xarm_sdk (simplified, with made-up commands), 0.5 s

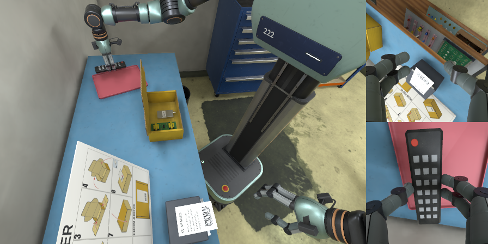R 450 -637 87, -1 -1 -100, 21 98 -2, 37, tips 0 -27 145, 12 27 146, -12 27 146. L 371 246 152, 14 -57 -81, 10 82 -56, 50, tips 0 34 146, 12 -33 146, -12 -33 147. Base. Camera 638 169 662, -39 -44 -81, -80 60 6
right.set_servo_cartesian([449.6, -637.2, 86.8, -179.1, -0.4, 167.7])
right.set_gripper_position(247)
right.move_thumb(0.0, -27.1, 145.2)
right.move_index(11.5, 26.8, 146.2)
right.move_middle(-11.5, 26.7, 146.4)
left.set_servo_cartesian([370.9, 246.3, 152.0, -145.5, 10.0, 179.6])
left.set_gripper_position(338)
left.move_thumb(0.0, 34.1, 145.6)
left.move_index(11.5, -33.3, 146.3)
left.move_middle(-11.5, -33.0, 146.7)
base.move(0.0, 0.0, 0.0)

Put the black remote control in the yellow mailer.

right.set_servo_cartesian([373.3, -578.2, 122.1, -168.5, 0.8, 142.8])
right.set_gripper_position(148)
right.move_thumb(0.0, -11.4, 140.4)
right.move_index(11.5, 15.9, 143.5)
right.move_middle(-11.5, 14.0, 142.7)
left.set_servo_cartesian([370.5, 246.5, 152.0, -145.5, 10.0, 179.6])
left.set_gripper_position(339)
left.move_thumb(0.0, 34.2, 145.5)
left.move_index(11.5, -33.4, 146.2)
left.move_middle(-11.5, -33.4, 146.6)
